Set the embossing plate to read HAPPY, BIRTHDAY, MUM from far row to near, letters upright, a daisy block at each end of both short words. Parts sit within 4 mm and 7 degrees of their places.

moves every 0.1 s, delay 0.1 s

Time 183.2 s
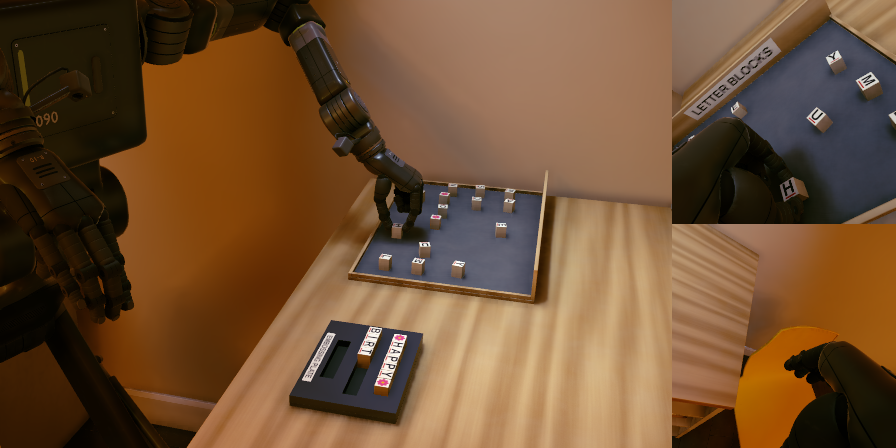C524 R437593425500600500580500441096t515488623i521606624m504606625r487607622l472604602e346562408 L528645580500600500403500523006t515470624i516440625m506457574r490460566l479461559e473556646

L494476469500501500500i502512496m500500497r500500497
L493478459m500500497r500500497l500500498
L491485449m500500497l501500498
L490493444500501500500m500500497r500500497l501499498e538514467
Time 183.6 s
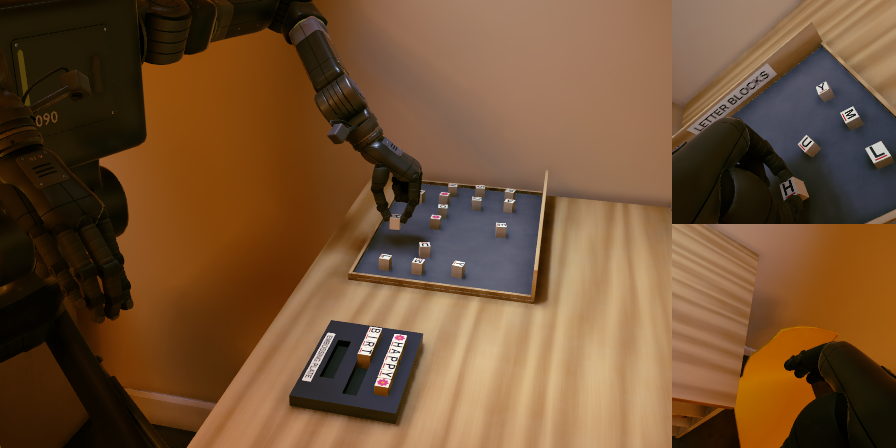C524 R436592425500600500580500441096t515488623i521606624m504606625r487607622l472604602e346562408 L526636570500600500403500523005t515469624i516441625m507456570r490460562l479460556e476558644

L490498440m500500497r500499497l500499498
L490499440500501500500
L488500440m500500497r500499497l500500498
L488500440
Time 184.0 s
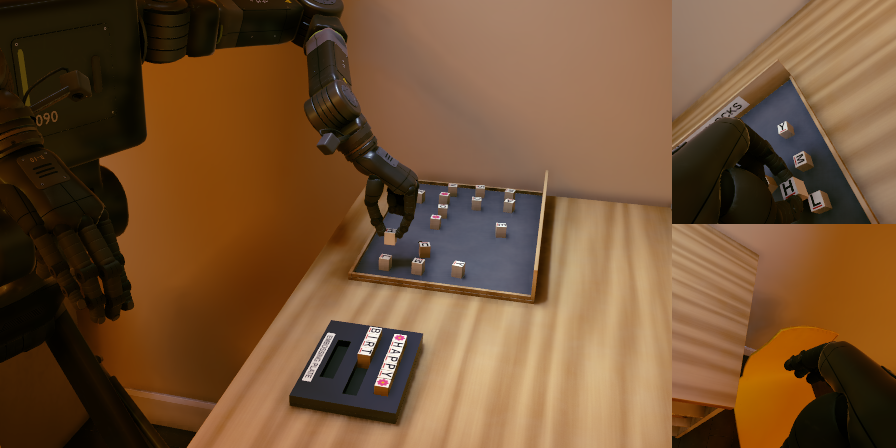C524 R437593425500600500580500441096t515488623i521606624m504606625r487607622l472604602e346562408 L522635548500600500403500524005t515469624i516441625m507456566r490460559l479459553e491563630

L489499441500501500500m500500497r500499498l500499498
L489500440e526511441
L489499440
L489499441m500499499r499498499
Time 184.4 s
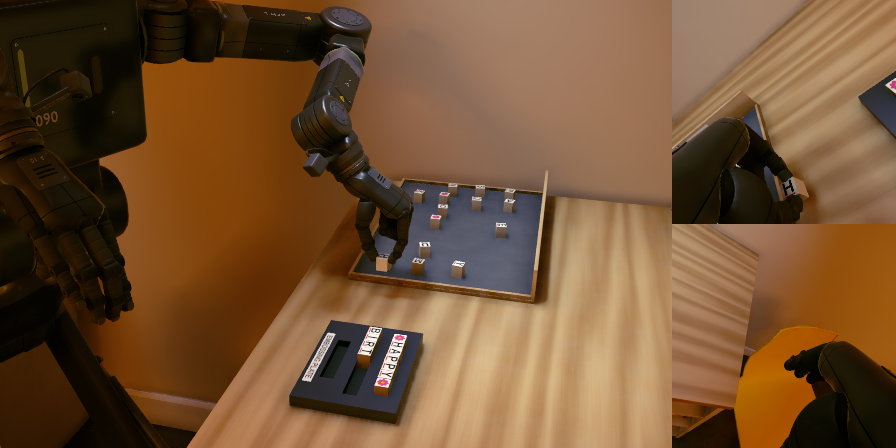C524 R437593424500600500580500441096t515488623i521606624m504606625r487607622l472604602e346562408 L518635525499600500403499525005t515469624i516441625m507456563r490459556l478459551e503569608

L488499441500501500500
L488499442e506508439
L488500441499501498500e502506439
L488502443498501496500e497508441
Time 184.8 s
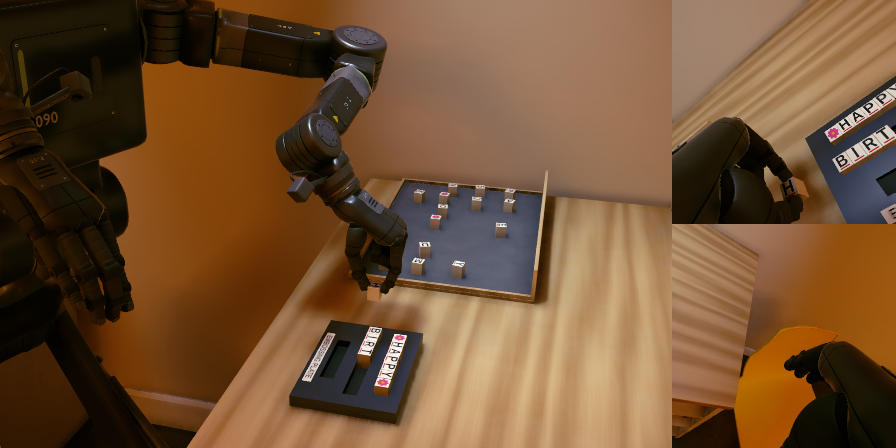C524 R437593424500600500580500441096t515488623i521606624m504606625r487607622l472604602e346562408 L514635501499600501403499526006t515469624i516441625m507455562r490457556l478458551e508573584

L488505446497501492500e493510445
L489506451497501490500e490511449
L490506461496501488500e489510458
L492506473496500489500
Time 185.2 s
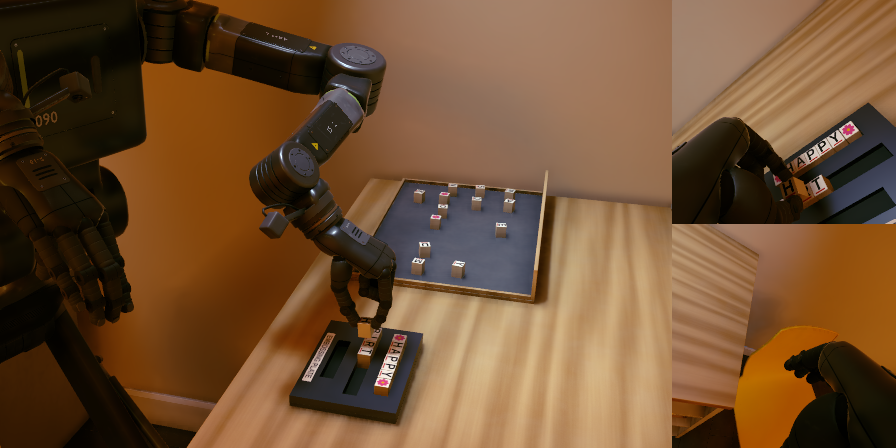C524 R437593424500600500580500441096t515488623i521606624m504606625r487607622l472604602e346562408 L509637480508600498404508527006t515469624i516441625m507455562r490457556l478458551e505576562

L495503486497500493500
hold
hold
hold
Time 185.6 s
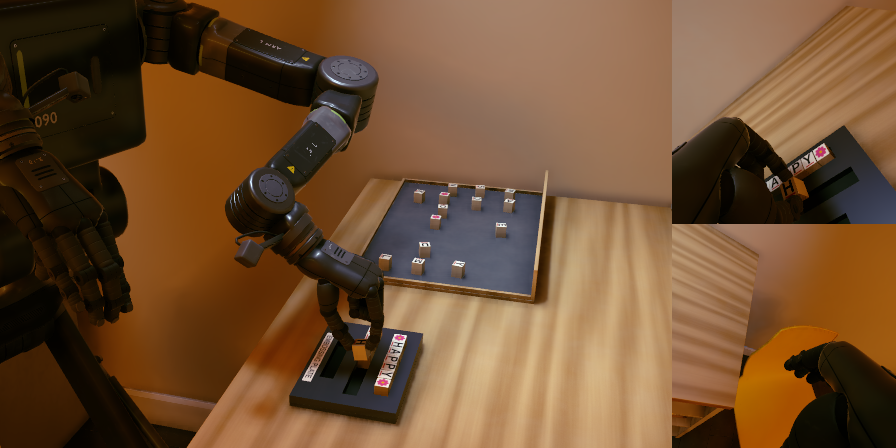C524 R437593424500600500580500441096t515488623i521606624m504606625r487607622l472604602e346562408 L508639472518598495405519527006t515469624i516441625m507455562r490457556l478458551e503579554

hold
L500499501
hold
L501499503
hold
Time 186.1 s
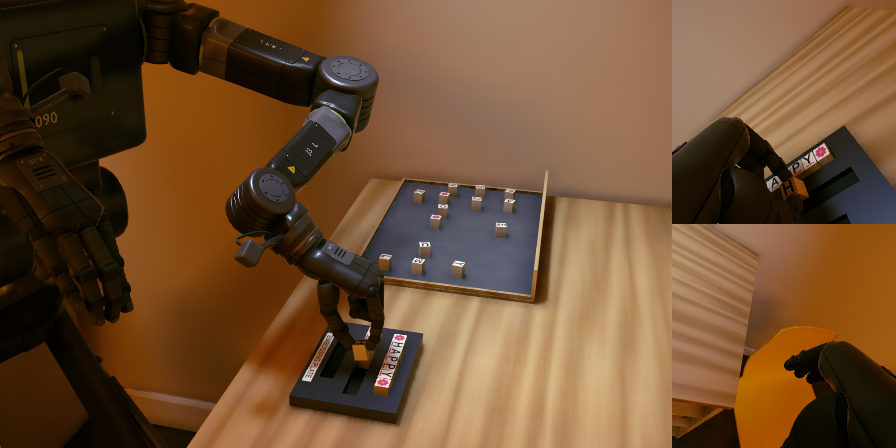C524 R437593424500600500580500441096t515488623i521606624m504606625r487607622l472604602e346562408 L508639472518598495405518527006t515469624i516441625m507455562r490457556l478458551e503579554

hold
Lt503487496
hold
hold
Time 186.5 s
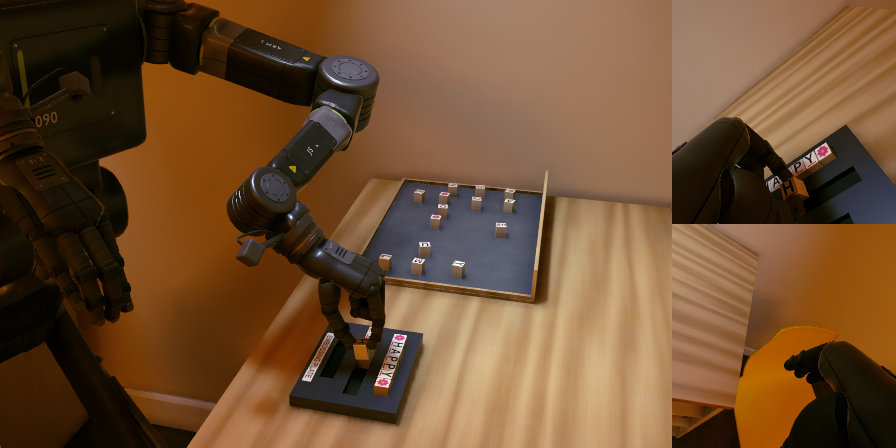C524 R437593424500600500581500441096t515488623i521606624m504606625r487607622l472604602e346562408 L508639472518598495405518527006t515469624i516441625m507455562r490457556l478458551e503579555

L499505502500498499500
L498511502501497499500
L498513503501497499500
L499509503
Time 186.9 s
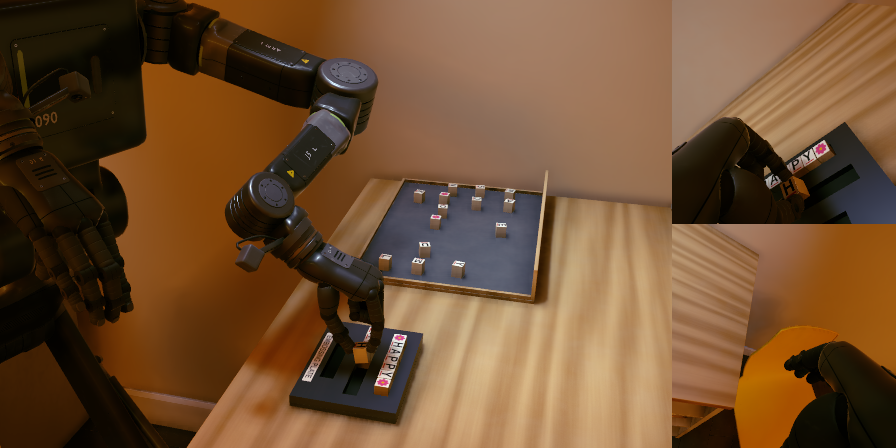C524 R437593424500600500580500441096t515488623i521606624m504606625r487607622l472604602e346562408 L508641472518598496405519525006t517469624i516441625m507455562r490457556l478458551e502580554

L498504503
L497501503
L499500502500500503500
L500501501501500506500
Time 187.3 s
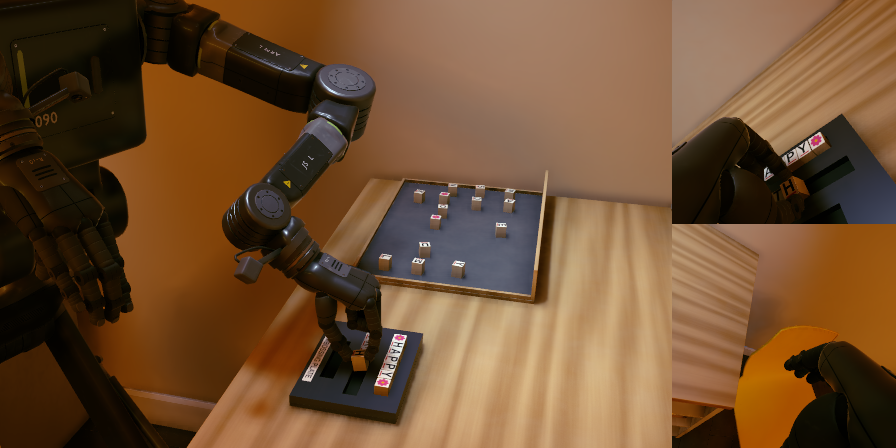C524 R437593424500600500580500441096t515488623i521606624m504606625r487607622l472604602e346562408 L507643473519598496405519524005t517468624i516441625m507455562r490457556l478458551e501582553

L503503501503500510500
L504504501503500512500t500488497
L504504501503500511500e502496502
L503503501502500508500
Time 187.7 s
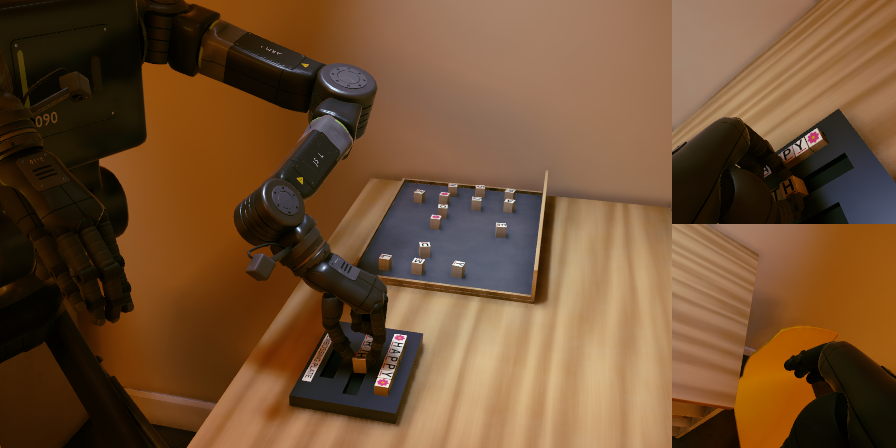C524 R437593424500600500580500441096t515488623i521606624m504606625r487607622l472604602e346562408 L508645473508600499403508524005t516468624i516440625m507455562r490457556l478458551e502582554

L501501501501500504500
L500500501500500502500
hold
hold
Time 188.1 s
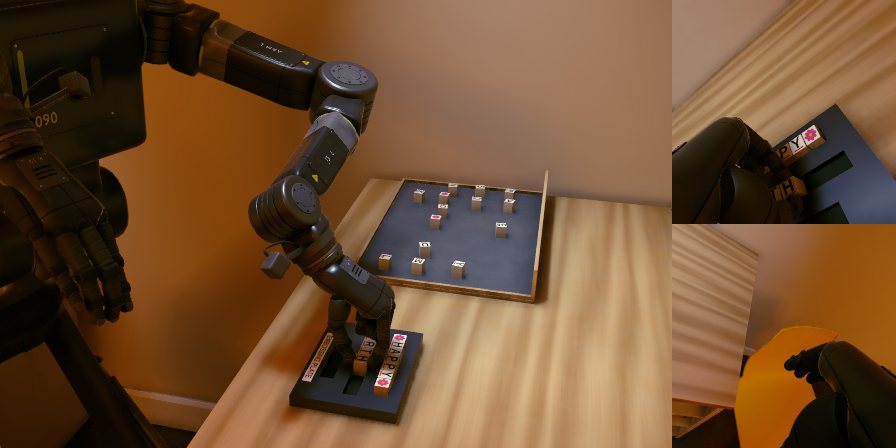C524 R437593424500600500580500441096t515488623i521606624m504606625r487607622l472604602e346562408 L508646473501600501403501524005t515468624i516440625m507455562r490457556l478458551e502581554

Lt501494498i501506498
L500501501t500499500i500500501
Lt500501500i500499500
L499500502t500501500i500498500
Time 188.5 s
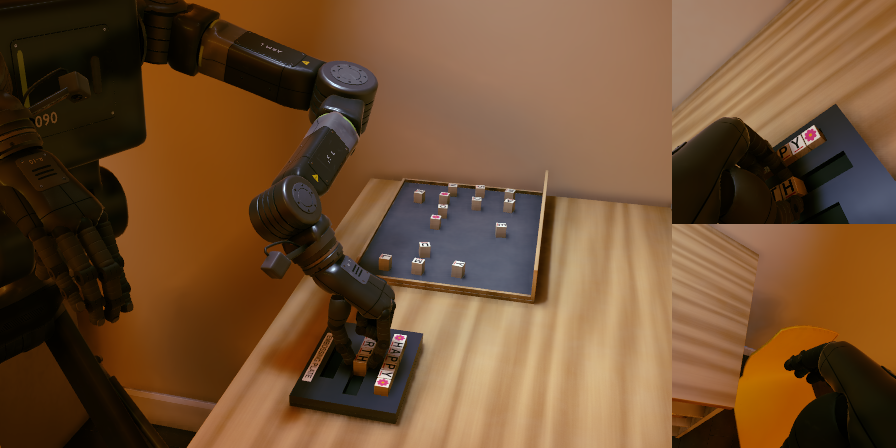C524 R436593424500600500580500441096t515488623i521606624m504606625r487607622l472604602e346562408 L508646473501600501403500524007t515469624i516440625m507455562r490457556l478458551e502581554

L499499502t500502500i499497500
L498495502t500503500i499497500
L498489502t500508500i499490500m500501504r500501504l500501503
L499482503i500490500
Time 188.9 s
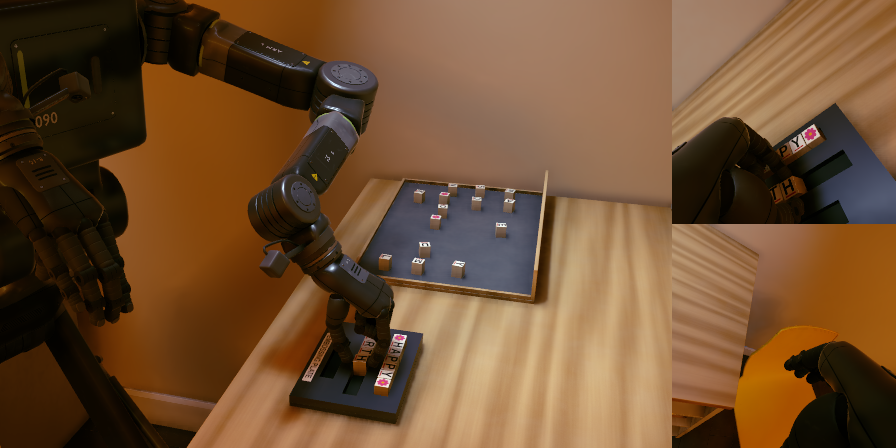C524 R437593424500600500580500441096t515488623i521606624m504606625r487607622l472604602e346562408 L508645473500600501403500524011t515472624i515436625m507455562r490457556l478458551e502581555

L503479509i500493500m500501508r500502507l501502506
L507479518
L512482529500499500500m499500506r500499503l500500503e510487528
L516485538m499500504r500500502l500500502e510487537
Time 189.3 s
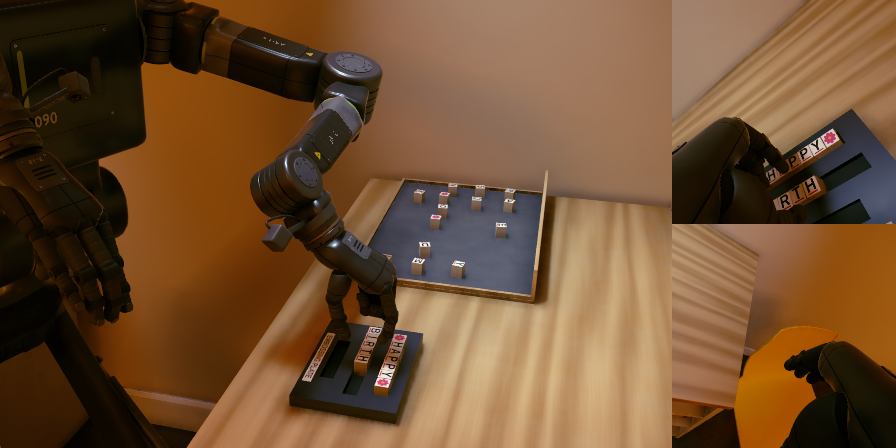C524 R437593424500600500580500441096t515488623i521606624m504606625r487607622l472604602e346562408 L509638477501600501403500524021t515478624i515428625m507457570r490459563l479461557e504578558

L520490547500498500500r500500502l500500502e509489546
L522495553r500501503e506492553
L523499556r500501501e503492558
L524499556500499500500r500501501
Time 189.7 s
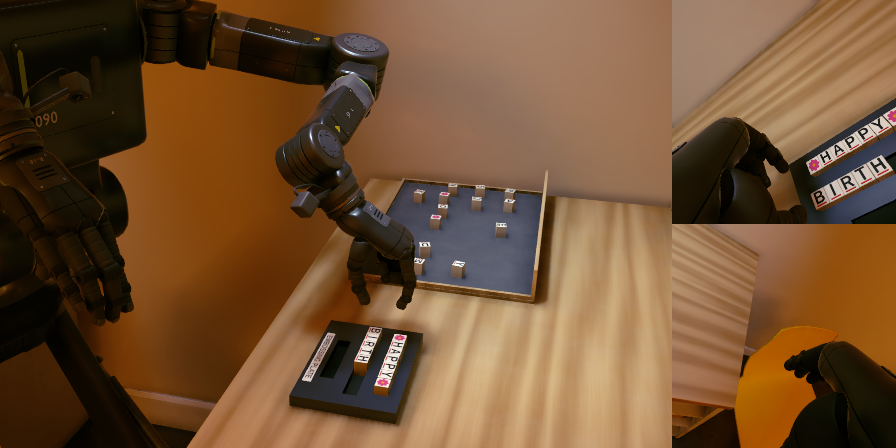C524 R437593424500600500581500441096t515488623i521606624m504606625r487607622l472604602e346562408 L517635495501600501403501522021t515478624i515427625m506457573r490459566l478461559e508573575

L523499556
L523499555500498501500
L523499555
L523499555e485488551
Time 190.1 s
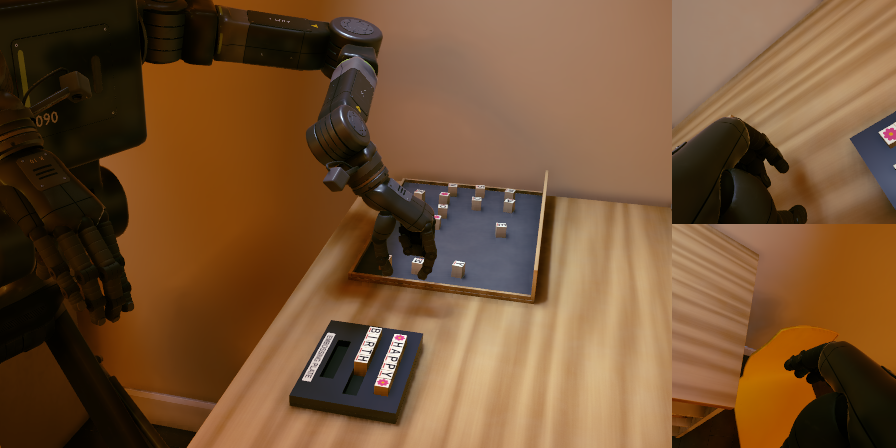C524 R437593424500600500580500441096t515488623i521606624m504606625r487607622l472604602e346562408 L526635517500600501402500521021t515478624i515427625m506457573r490460566l478461559e506571597

L523499556500499500500e482487549
L522499555e480487545
L523500555500498500500
L523499555
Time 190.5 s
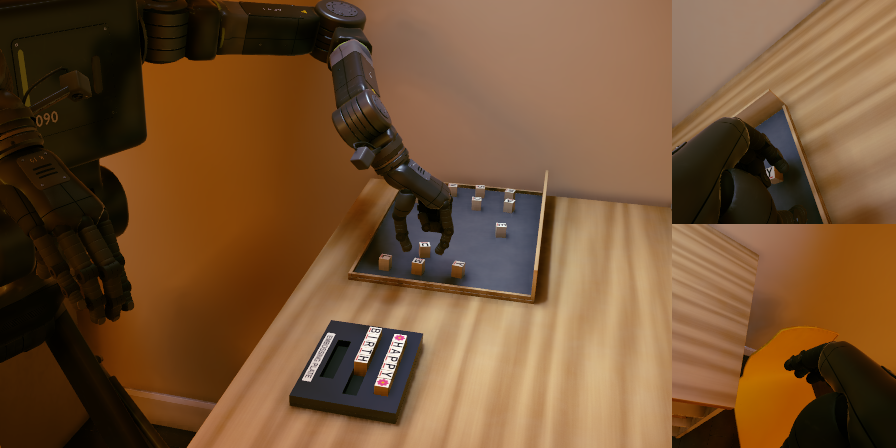C524 R437593424500600500580500441096t515488623i521606624m504606625r487607622l472604602e346562408 L535635538500600501402500520021t515478624i515427625m506457573r490460566l478461559e499566616

L523499555500498500500
L523499555
L523499555
L523499555500499499500
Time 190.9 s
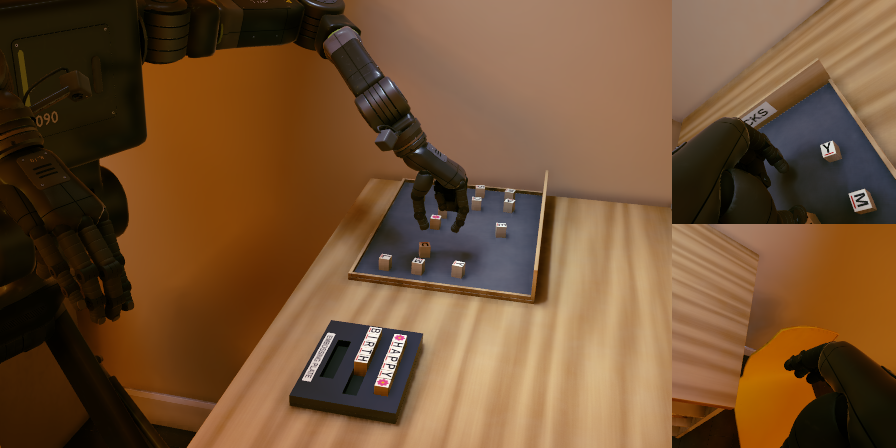C524 R437593425500600500580500441096t515488623i521606624m504606625r487607622l472604602e346562408 L544635559500600501402499518021t515478624i515427625m506457573r490460566l478461559e490563631

L523499554500498500500
L523499554
L524498554500499500500
L523499555500499499500
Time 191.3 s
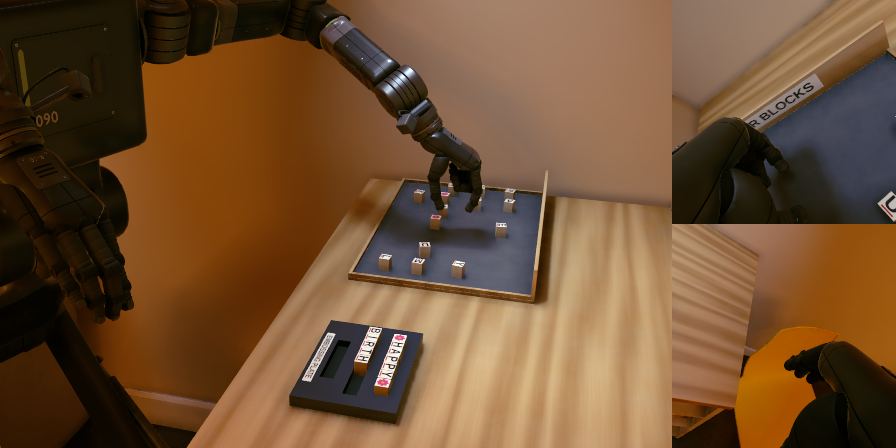C524 R437593425500600500580500441096t515488623i521606624m504606625r487607622l472604602e346562408 L553635580499600501401499516021t515478624i515427625m506457573r490460566l478461559e482560640

L523499554500498499500
L523500554
L522504550500499500500
L520510546500499500500
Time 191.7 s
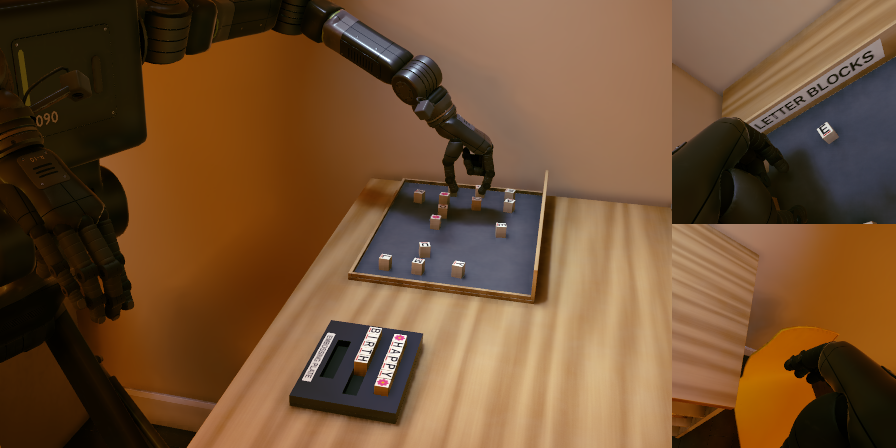C524 R437592425500600500580500441096t515488623i521606624m504606625r487607622l472604602e346562408 L563635601500600500401500515021t515478624i515427625m506457573r490460566l478461559e477558644

L516510537
L511507527500499499500
L506503514
L502500505
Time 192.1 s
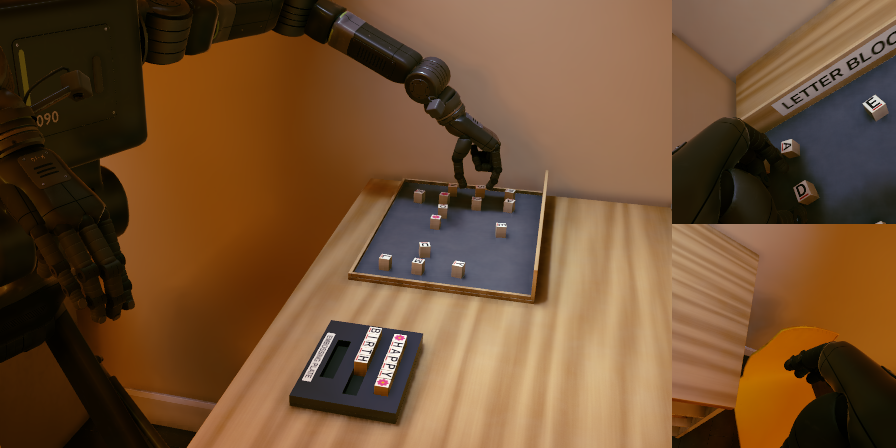C524 R437592425500600500580500441096t515488623i521606624m504606625r487607622l472604602e346562408 L568639615500600500401500513021t515478624i515427625m506457573r490460566l478461559e477558643

hold
hold
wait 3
L499499497
hold
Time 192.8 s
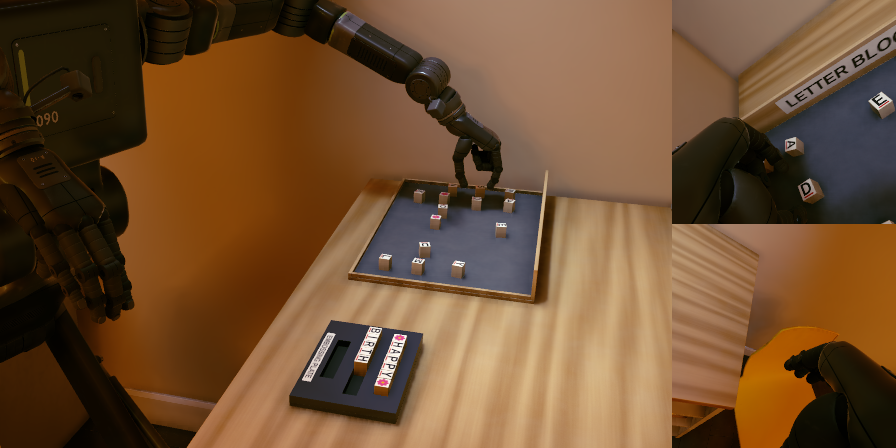C524 R437593425500600500580500441096t515488623i521606624m504606625r487607622l472604602e346562408 L569639616500600500401500513021t515478624i515427625m506457573r490460566l478461559e477558643

L499499497
hold
hold
hold
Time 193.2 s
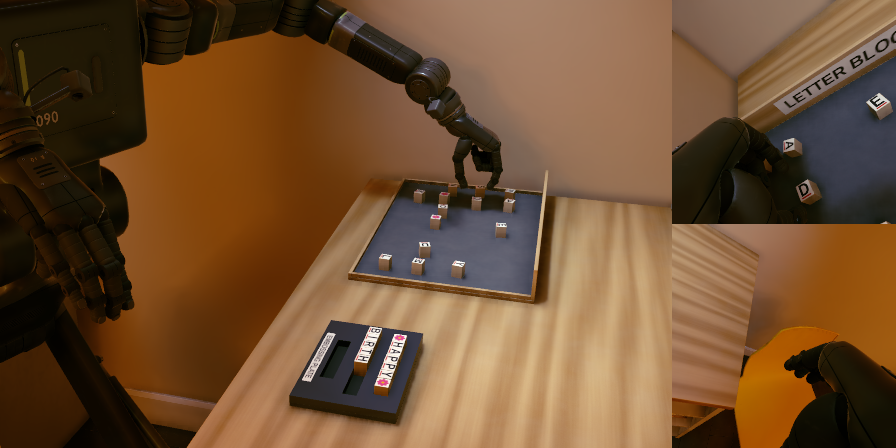C524 R437592425500600500580500441096t515488623i521606624m504606625r487607622l472604602e346562408 L569639615500600500401500513021t515478624i515427625m506457573r490460566l478461559e477558643

L500508498t500496500i500505500
L501517497500501501500
L501520497t500496500i500505500
L501514498t500496500i500506500
L500507499
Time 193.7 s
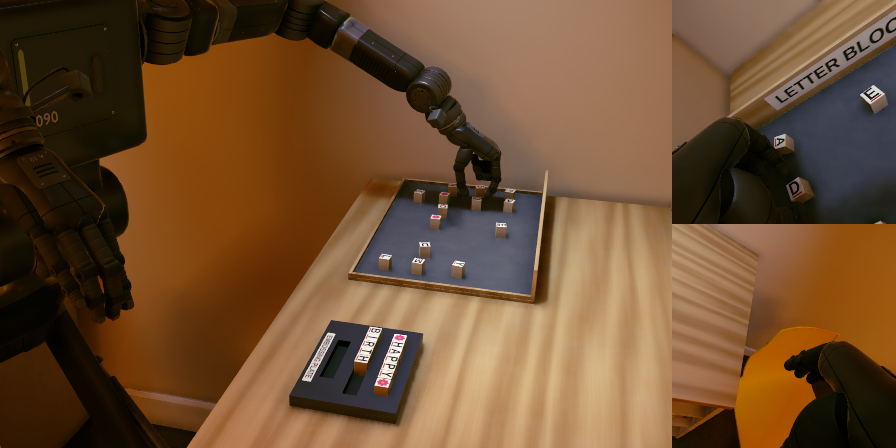C524 R437592425500600500580500441096t515488623i521606624m504606625r487607622l472604602e346562408 L569644615499600500401499514015t515474624i515432626m506457573r490460566l478461559e480560641

Lt500497500i500506500m500500501
Lt500497500i501506500
L499499499t500497500i501506500
Lt500496500i501506500
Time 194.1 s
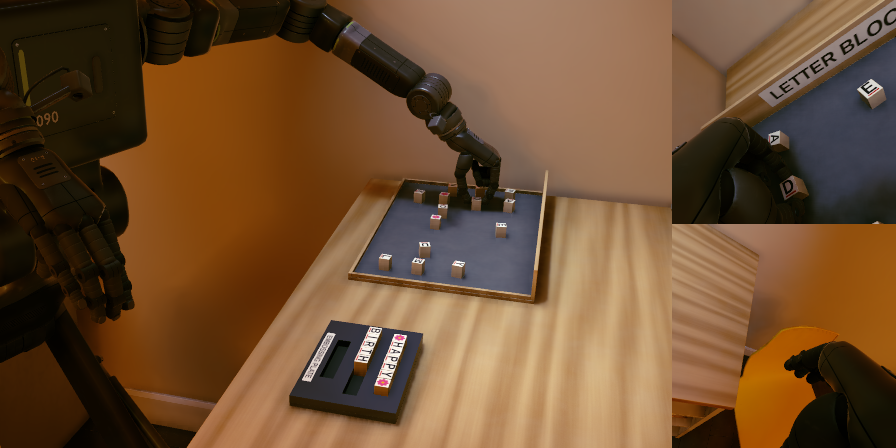C524 R437592425500600500580500441096t515488623i521606624m504606625r487607622l472604602e346562408 L569646615499600500401499514008t515471624i516438626m506457574r490460566l478461559e480560641

L500498499t500498500i500504499
L500495499t501493498i501508497m500500498r500500498l501500499
L499491498t501487496i502513495m500500497r500500497l501500497
L496483491t501485495i502513495m500500497
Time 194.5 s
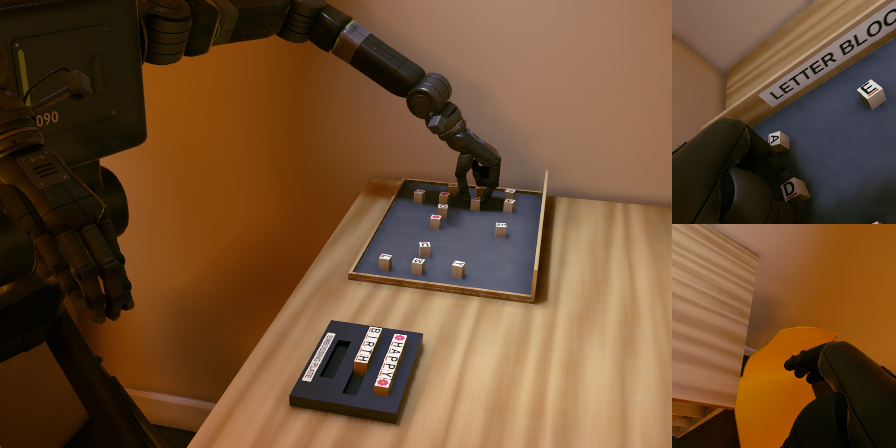C524 R437593425500600500580500441096t515488623i521606624m504606625r487607622l472604602e346562408 L569646614499600500401499514006t515470625i516441626m506457574r490460566l478461559e480560641

L492478482t501485495i502514495m500500497r500500497
L487475470500501500500t501485496m500500497r500500497l501500498
L483477461500502500500m500500497l501499498
L480484452m500500497r500500497l500500498
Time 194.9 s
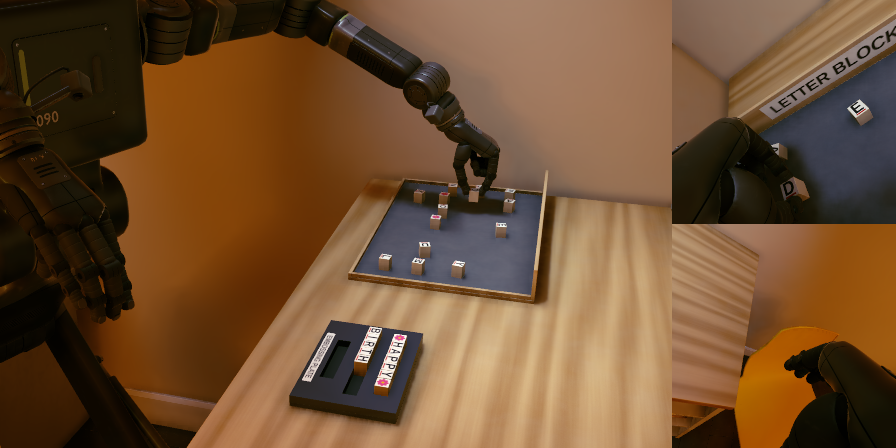C524 R437592425500600500580500441096t515488623i521606624m504606625r487607622l472604602e346562408 L566639609500600500401500514005t515469624i516442625m506456570r490460562l479461556e478558643

L478493445500502500500m500500497l500500498
L476498443m500500497r500499497l500500498
L475499442500502500500
L475499443t502486496m500500497r500499498l500499498
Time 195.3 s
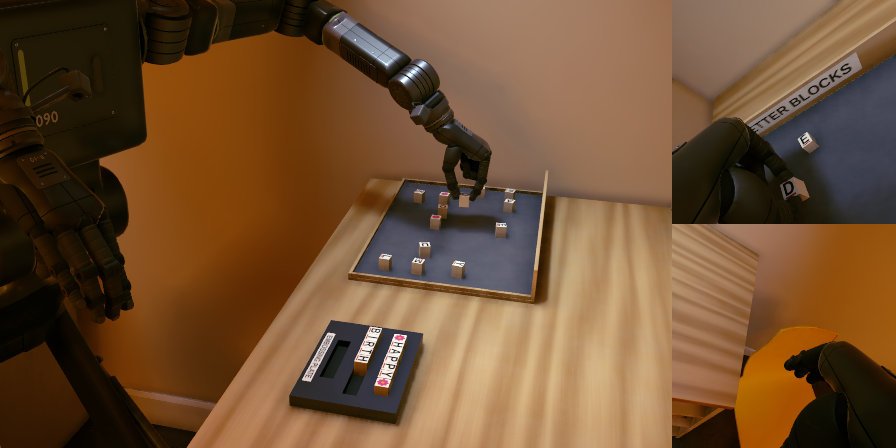C524 R437593425500600500580500441096t515488623i521606624m504606625r487607622l472604602e346562408 L558635589500600500401500517005t515469624i516442626m506456567r490460559l479460553e479559642

L476500442500502500500e520506483
L476499442e523505478
L476498443500502500500m500499498r500499499l500499499
L475500443
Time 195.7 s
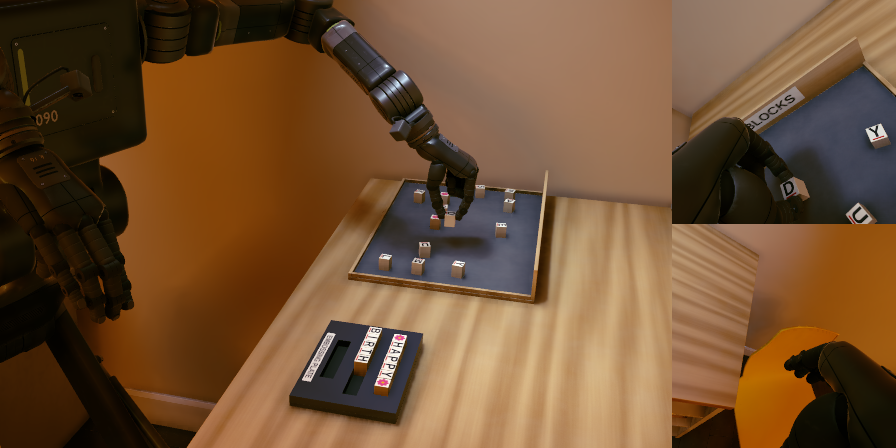C524 R437592425500600500580500441096t515488623i521606624m504606625r487607622l472604602e346561408 L549635567500600500402500519005t515469624i516442626m506456564r490459557l478459552e486561636

L475500443500502501500
L476500443r499498499
L476499443500502501500
L476499443
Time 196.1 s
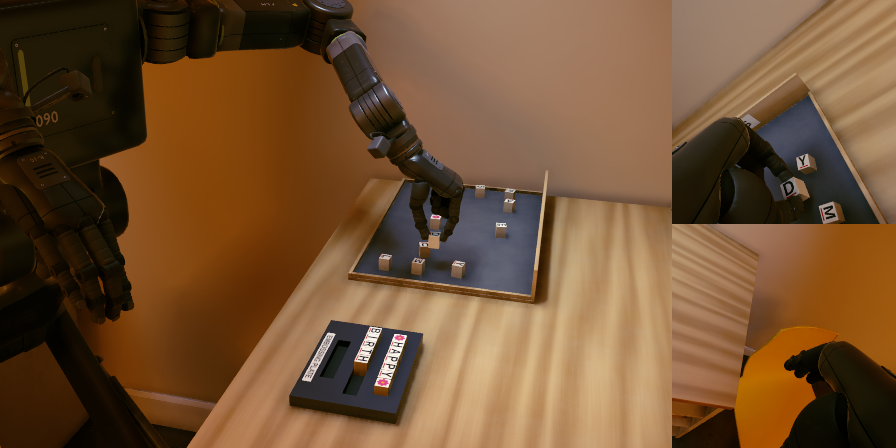C524 R437593425500600500580500441096t515488623i521606624m504606625r487607622l472604602e346562408 L540635545500600500402500521006t515469624i516442626m506455562r490458556l478458551e495564624

L476499443500502500500e522509453
L475499443e520508450
L476499444e517508447
L475499444500501500500e513511445
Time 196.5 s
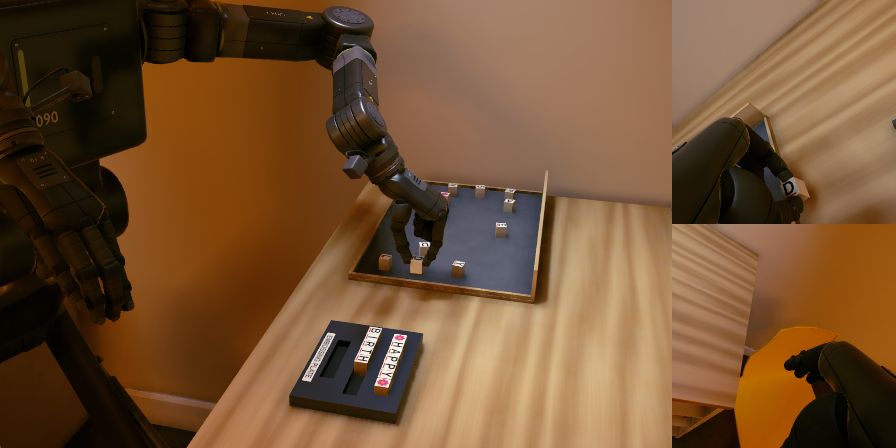C524 R437593424500600500580500441096t515488623i521606624m504606625r487607622l472604602e346562408 L530635523499600500403499523006t515469624i516442626m506455562r490457556l478458551e504568606

L476499444500502500500e510509444
L475499444e506509443
L476499445500502499500e502508443
L475500445499502498500e498508443
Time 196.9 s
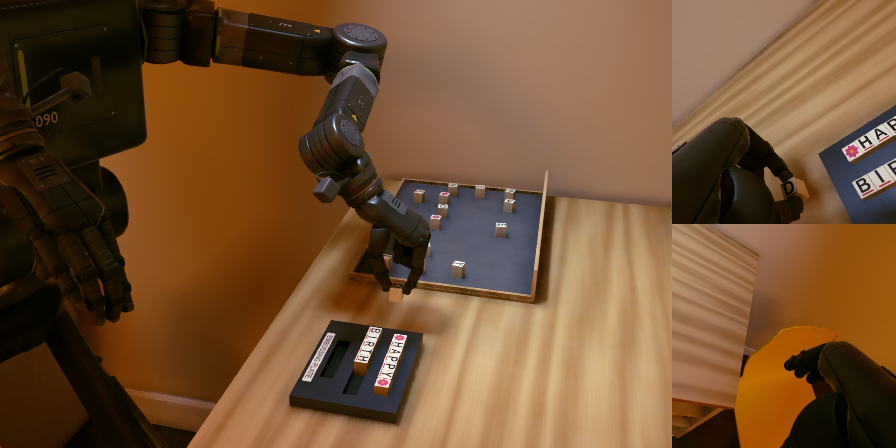C524 R437593424500600500580500441096t515488623i521606624m504606625r487607622l472604602e346562408 L521635501499600500403499524006t515469624i516442626m506455562r490457556l478458551e508572585

L475503445499502496500e494509442
L476505449498501493500e490510445
L478505454497501490500e487510451
L481506464496501488500e486510460
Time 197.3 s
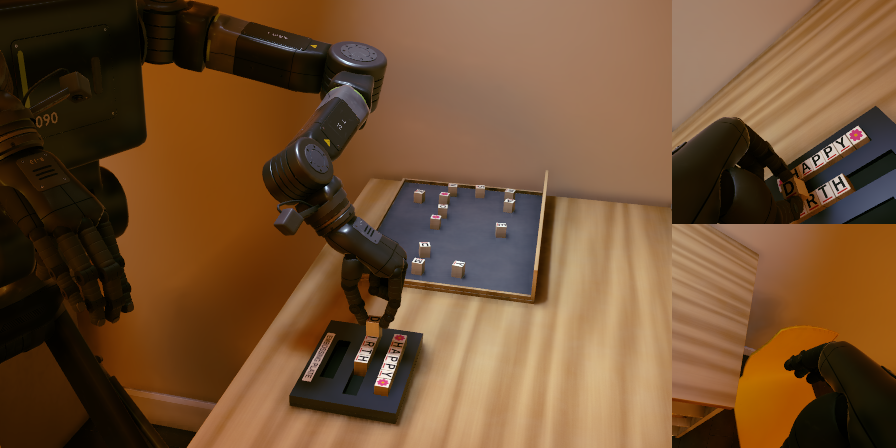C524 R437593424500600500580500441096t515488623i521606624m504606625r487607622l472604602e346562408 L512636479504600500404504526006t515469624i516442626m506455562r490457556l478458551e506575562

L485506473496501489500
L492504486497501493500
hold
L500500501499500499500
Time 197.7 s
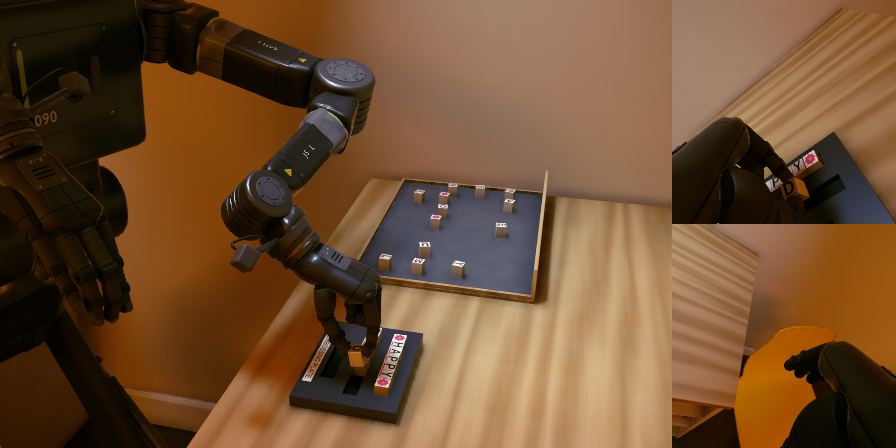C524 R436593424500600500580500441096t515488623i521606624m504606625r487607622l472604602e346562408 L506639467517598495405518527006t515469624i516442626m506455562r490457556l478458551e501579550

hold
hold
L500504503500498500500
L501510504500496500500
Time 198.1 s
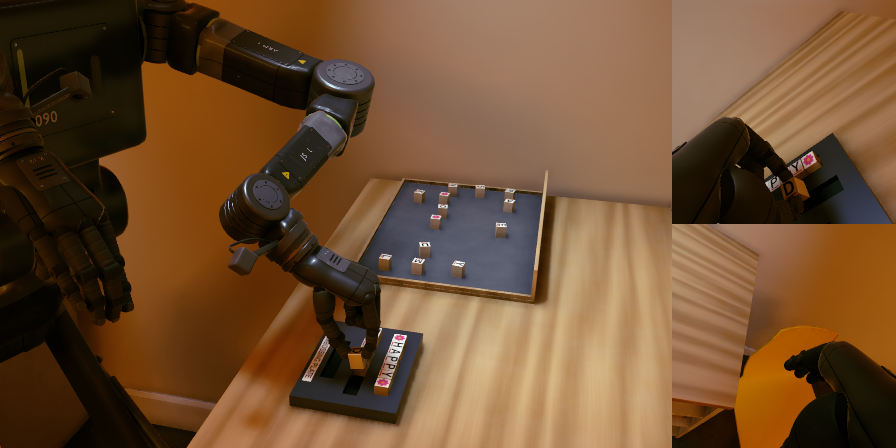C524 R437593424500600500581500441096t515488623i521606624m504606625r487607622l472604602e346562408 L507639467518598494406519527006t515469624i516442626m506455562r490457556l478458551e501579550

L500512505
L500509504
L498504504
L498501503
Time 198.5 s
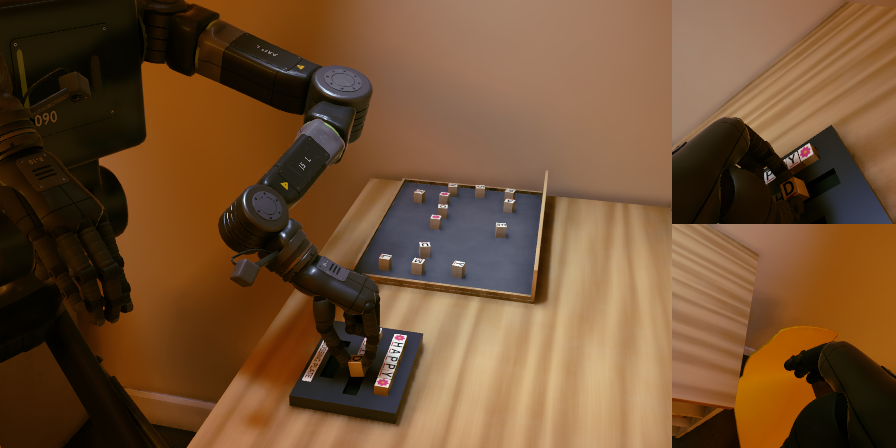C524 R437593424500600500580500441096t515488623i521606624m504606625r487607622l472604602e346562408 L507643468518598495405519524006t515469624i516442626m506455562r490457556l478458551e500582550

L499500502501500502500
L501501501502500506500
L503503501503500510500
L504503500503500512500
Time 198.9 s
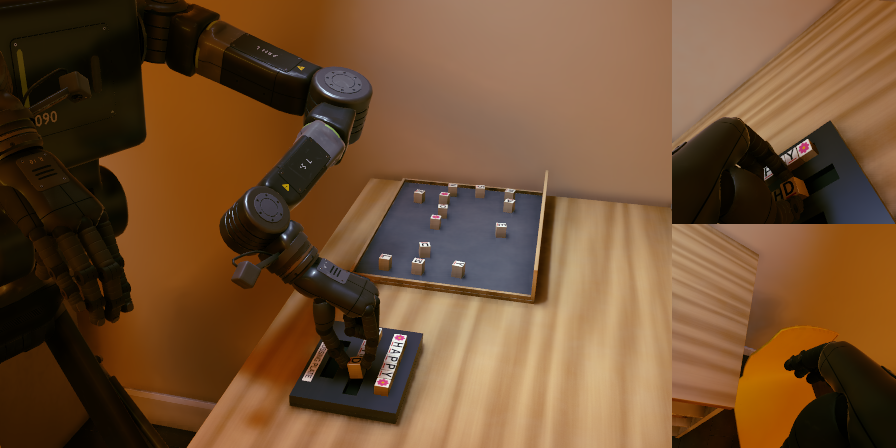C524 R437593424500600500580500441096t515488623i521606624m504606625r487607622l472604602e346562408 L506644469516599497404516524006t515469624i516441626m506455562r490457556l478458551e500582550

L504504501502500511500
L502503501501500508500e502497501
L501502501501500504500
L500500501
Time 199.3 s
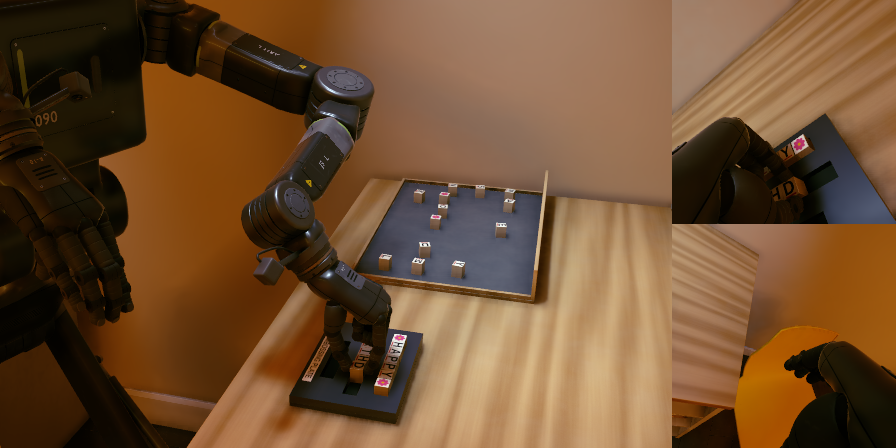C524 R437593424500600500580500441096t515488623i521606624m504606625r487607622l472604602e346562408 L507646469502600500403502524006t515469624i516441626m506455562r490457556l478458551e501582551

hold
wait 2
Lt501493498i501507498
L500501501t499500500i500501500
Lt500501500i500499500
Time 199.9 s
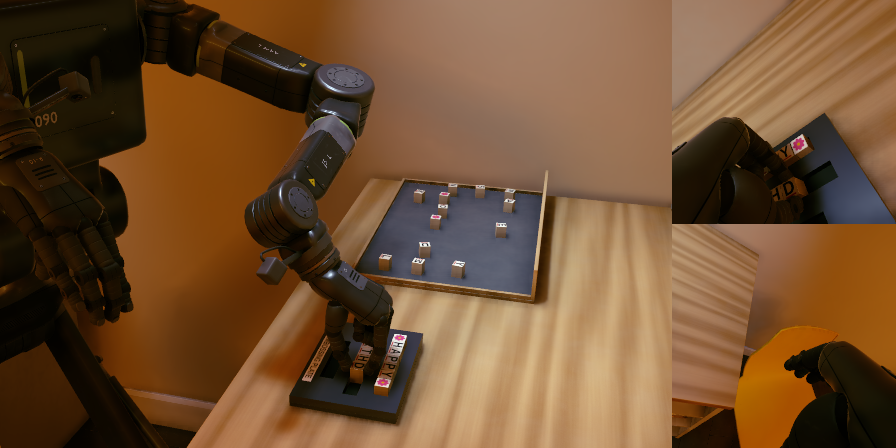C524 R437593424500600500580500441096t515488623i521606624m504606625r487607622l472604602e346562408 L507646469501600500403500524006t515469624i516441626m506455562r490457556l478458551e501581551

L499501502t500501500i500498500
L498499502t501501500i500497500
L498495503t500502500i499497500
L498489502t500508500i499489500m500501504r500502504l500501503
